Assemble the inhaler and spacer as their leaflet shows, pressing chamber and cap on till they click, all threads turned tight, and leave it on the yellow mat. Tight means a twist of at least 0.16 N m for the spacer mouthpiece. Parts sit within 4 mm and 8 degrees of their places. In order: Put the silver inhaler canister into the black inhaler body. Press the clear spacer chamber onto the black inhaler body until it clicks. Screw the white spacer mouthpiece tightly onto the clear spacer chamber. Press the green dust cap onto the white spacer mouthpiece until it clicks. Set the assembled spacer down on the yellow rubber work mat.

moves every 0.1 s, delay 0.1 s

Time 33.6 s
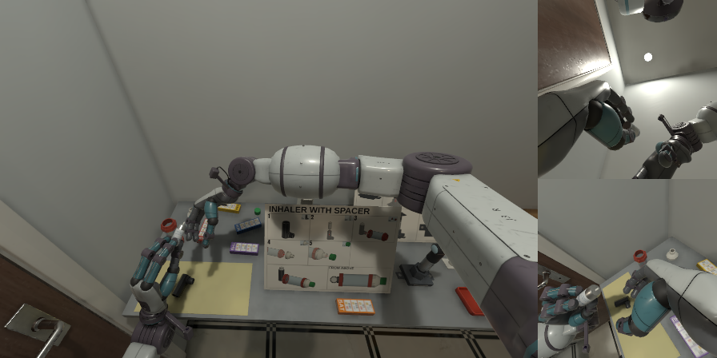C540 R446635339482566427426540554057t521519653i534596654m509597655e585572335 L436617324531458585526590535013t522461653i533427654m509428654e410650181

R485519486517490501500e484495506 L488493497504497499500
R484518486517490501500e482493506 L488493497504497499500
R484518487517490501500 L487493497504497499500
R484518486517490501500 L487493498505497499500
R485520485516490501500 L487494498504496499500
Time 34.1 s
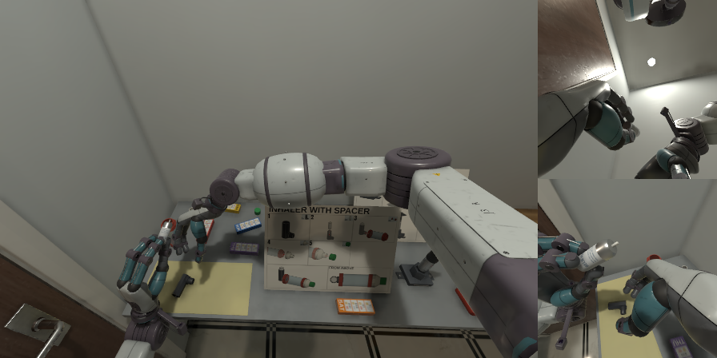C540 R439646333492584447416523549057t521519653i534596654m509597655e577570338 L429613323526451584525587543013t522461653i533427654m509428654e411651182

R484519486516490501500 L488494498504496499500
R485519486517490500500 L488493497504497499500t500490497i500505499
R485519485517489500500e479500503 L488493498504498499500
R485520485517489501500e480504502 L487493498504497499500
R485520486516490501500e480508500 L487493498505497499500
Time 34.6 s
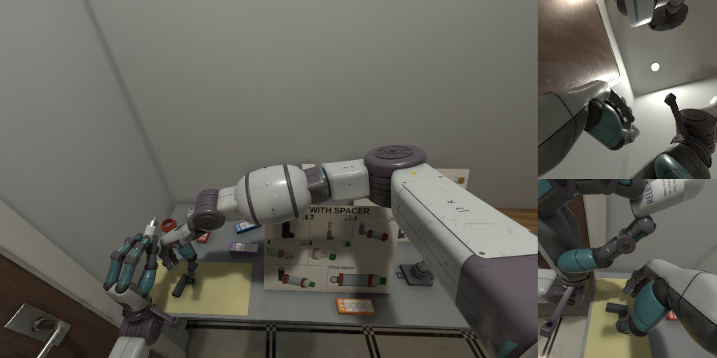C540 R431657327499596472408510537057t521519653i534596654m509597655e566571339 L423610322521445581524583550013t522461653i534427654m509428655e412651183

R486520486516490501500e481512498 L488494498504497499500
R487517488515491501500e484512498 L489494498504497499500
R489515489512492501500 L490496498
R493511492508495500500 L493497499502498499500
R496506496505497500500 L496497500
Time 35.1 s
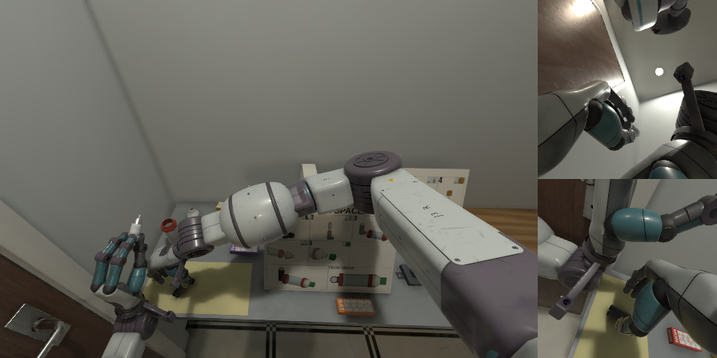C540 R425666321500600496403501523057t521519653i534596654m509597655e559577338 L417607320516440578523580556012t522461653i534427654m509428655e412652184

R498502498503499501500
hold
hold
hold
hold
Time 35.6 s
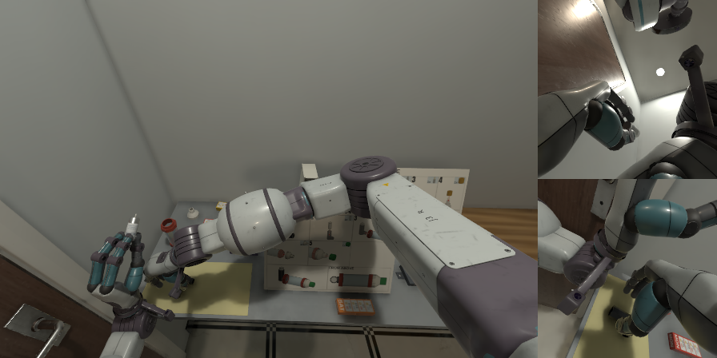C540 R424667321499600500402499521057t521519653i534596654m509597655e558578338 L416606320515439578523579557012t522461653i534427654m509428655e413652185

R503507499500497500500t500504500i500498500m500498500
R506515498500495500500t500507500i500495500m500495500
R505522498500496500500m500495500
R502524499t500505500i500495500m500495500
R500522500t500504500i500495500m500495500
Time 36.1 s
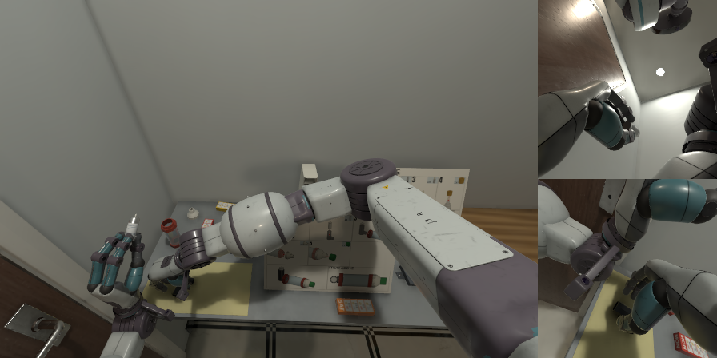C540 R426674320500600500401500517045t521526653i534591654m509592655e559581336 L416606320515439578523579557012t522461653i534427654m509428655e413652185

R500516500t500504500m500495500e496506498
R500509500t500504500i500495500m500495500e497501499
R500503500t500504500i500495500m500495500e498500500
Rt500505500m500495500e500502499
Rt500506500i500495500m500495500
